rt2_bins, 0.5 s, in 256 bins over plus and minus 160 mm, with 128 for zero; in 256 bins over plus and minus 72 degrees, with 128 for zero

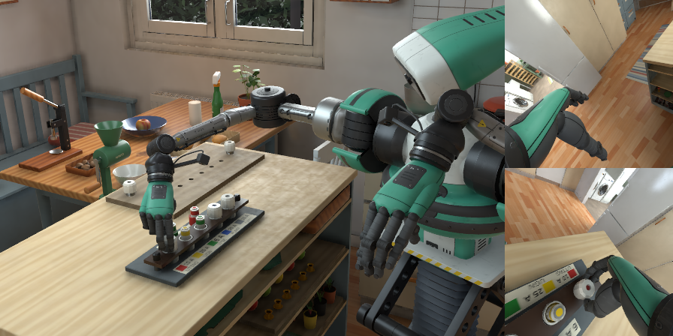R 465 -438 69, 0 1 -100, 64 77 0, 31, tips 4 23 123, 25 70 126, 6 68 125, -10 43 56, -22 41 51. L 443 170 298, 0 0 -100, -100 0 0, 96, tips 15 12 123, 21 -106 124, 4 -106 125, -13 -107 122, -28 -104 102. Base. Camera 1086 639 747, -59 -72 -38, -77 64 -2

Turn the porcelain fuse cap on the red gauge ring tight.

0 128 128 142 128 128 128 105 134 118 129 127 137 128 128 140 128 128 126 134 128 127 132 128 128 128 128 128 128 0 128 128 128 128 128 128 128 128 128 128 128 128 128 128 128 128 128 128
